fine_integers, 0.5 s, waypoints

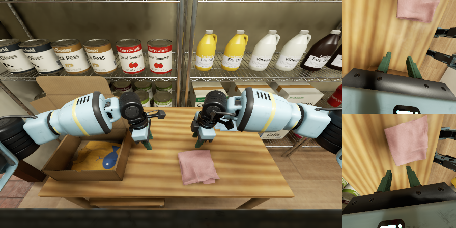R 434 -110 965, 4 14 -99, -99 -9 -5, 40. L 426 92 962, 0 -17 -98, -100 -3 0, 42. Base. Head 0 44. Camera 104 0 1439, 72 0 -69, 0 -100 0
43374,-10965,96515,-22219,20328,945,3963,42598,9165,96209,21594,-20996,1879,4174,0,0,0,13,7675

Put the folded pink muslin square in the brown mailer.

43431,-10937,96482,-22224,20333,949,3963,42655,9190,96174,21589,-20991,1876,4174,308,-6363,0,14,7666
